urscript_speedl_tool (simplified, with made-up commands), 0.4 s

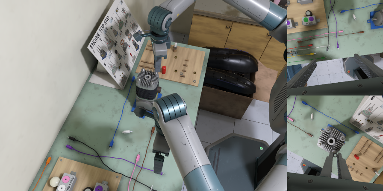R 60 864 759, 0 100 0, -11 0 99, 15. L 67 824 357, 0 100 0, 28 0 96, 128. Base. Camera 1924, 0 82 58, 100 0 0

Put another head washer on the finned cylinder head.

right: speedl(in_tool([0.000, -0.001, 0.002, 0.00, 0.00, 0.00]), a=5)
right: rq_move(229)
left: speedl(in_tool([0.000, 0.001, 0.000, 0.00, 0.00, 0.00]), a=5)
left: rq_move(1)
set_base([0.000, 0.000, 0.000])
